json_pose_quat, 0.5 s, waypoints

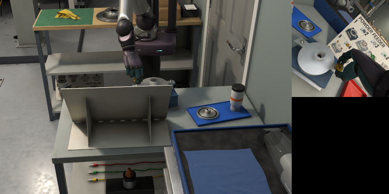R 650 6 145, 0 0 -100, 91 42 0, 22, tips 15 28 124, 23 64 125, 5 65 125, -9 40 59, -21 40 53. Base. Camera 2093 168 958, -84 -7 -53, -8 100 0
{"arm": {"position": [0.650, 0.006, 0.145], "rotation": [0.001, 0.537, 0.844, -0.001], "gripper": 0.022, "thumb": [0.015, 0.028, 0.124], "index": [0.023, 0.064, 0.125], "middle": [0.005, 0.065, 0.125], "ring": [-0.009, 0.040, 0.059], "little": [-0.021, 0.040, 0.053]}, "base": [0.000, 0.000, 0.000]}

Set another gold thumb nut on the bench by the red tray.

{"arm": {"position": [0.628, -0.063, 0.132], "rotation": [0.000, 0.577, 0.816, -0.001], "gripper": 0.007, "thumb": [0.016, 0.044, 0.120], "index": [0.022, 0.057, 0.123], "middle": [0.005, 0.056, 0.122], "ring": [-0.010, 0.042, 0.056], "little": [-0.021, 0.041, 0.051]}, "base": [0.000, 0.000, 0.001]}
